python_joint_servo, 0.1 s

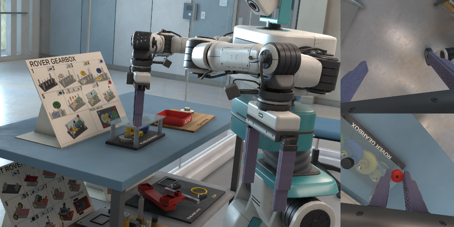R joints 85 45 -81 112 -92 96 72, 420 -181 945, 1 0 -100, 9 100 0, 24. L joints 94 -7 82 109 83 97 77, 314 516 994, 0 0 -100, 0 -100 0, 128. Torso joints 365. Base. Camera 756 1340 1351, -27 -93 -23, -96 26 8
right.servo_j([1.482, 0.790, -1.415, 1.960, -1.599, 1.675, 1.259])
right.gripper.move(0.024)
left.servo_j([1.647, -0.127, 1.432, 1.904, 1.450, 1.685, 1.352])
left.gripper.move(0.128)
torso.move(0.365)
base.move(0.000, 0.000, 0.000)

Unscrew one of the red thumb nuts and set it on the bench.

right.servo_j([1.489, 0.795, -1.418, 1.963, -1.591, 1.673, 0.743])
right.gripper.move(0.000)
left.servo_j([1.650, -0.127, 1.428, 1.904, 1.446, 1.688, 1.351])
torso.move(0.363)
